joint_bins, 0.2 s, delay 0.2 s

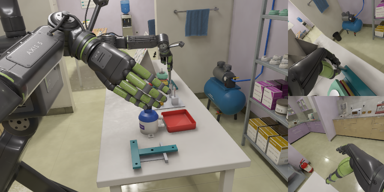R joints 92 80 -60 142 54 -106 141, 418 -345 328, 73 18 -66, 24 -97 0, 96, tips 15 -12 123, 21 106 124, 4 106 125, -13 107 122, -28 104 102. L joints 80 38 -78 44 43 -78 80, 652 490 92, 5 2 -100, -34 -94 -3, 9, tips 14 -30 125, 24 -55 126, 7 -55 125, -9 -40 68, -21 -39 61. Torso joints 436. Base. Camera 355 -784 497, 9 91 -41, 99 -13 -6

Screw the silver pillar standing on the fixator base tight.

128 128 128 128 128 128 128 255 128 128 128 128 128 128 128 128 128 128 128 128 128 128 128 128 128 128 128 128 128 128 21 126 142 132 133 119 131 128 122 130 128 128 128 128 128 128 128 128 128 128
